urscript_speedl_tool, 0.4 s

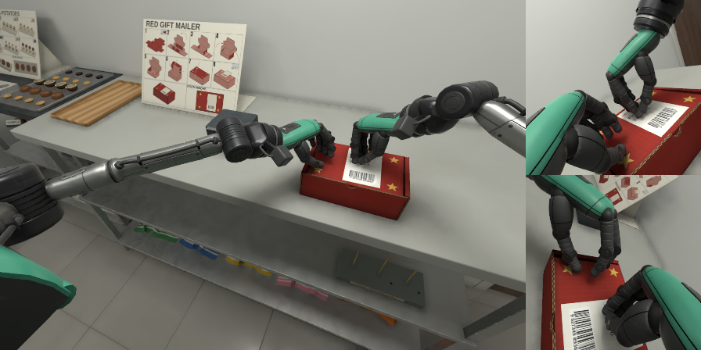R 203 357 422, -9 99 6, -54 -10 84, 0, tips 13 42 121, 21 50 125, 4 49 124, -13 51 121, -28 53 110. L 123 351 422, 56 82 10, -64 50 -58, 15, tips 15 -32 124, 22 -62 125, 4 -62 125, -12 -63 122, -28 -64 110. Base. Head 22 38. Camera 1325, -3 69 73, 100 4 0

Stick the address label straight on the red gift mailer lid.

speedl(in_tool([-0.004, -0.019, -0.082, -0.02, 0.00, 0.04]), a=5) # right
rq_move(167) # right
set_thumb([-0.001, -0.065, 0.006]) # right
set_index([0.003, 0.066, 0.009]) # right
set_middle([0.000, 0.058, 0.004]) # right
set_ring([0.000, 0.061, 0.003]) # right
set_little([0.000, 0.045, 0.002]) # right
speedl(in_tool([0.008, -0.027, -0.070, -0.04, -0.03, 0.01]), a=5) # left
rq_move(86) # left
set_thumb([0.000, 0.053, -0.009]) # left
set_index([-0.001, -0.039, 0.001]) # left
set_middle([0.000, -0.039, 0.000]) # left
set_ring([0.000, -0.037, 0.000]) # left
set_little([0.000, -0.040, 0.000]) # left
set_base([0.000, 0.000, 0.000])
set_head([0.00, 0.00])
